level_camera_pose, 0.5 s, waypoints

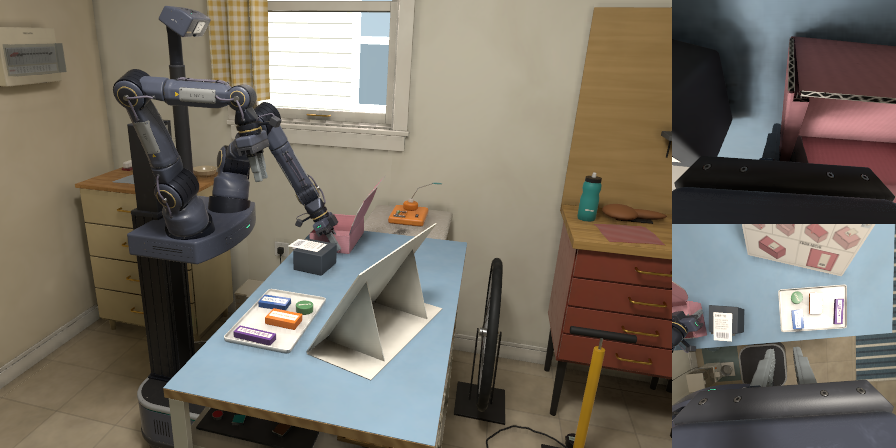R -210 394 1475, 21 98 -6, -28 0 -96, 26. L 18 746 1806, 51 85 -15, 28 0 96, 9. Base. Camera 776, 0 34 94, 100 -1 0
R448598619521598494472500404026 L505686701551585485528500596009 B500500500

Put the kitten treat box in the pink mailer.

R448599619521598494472500404026 L505687701551585486528500596034 B500501500
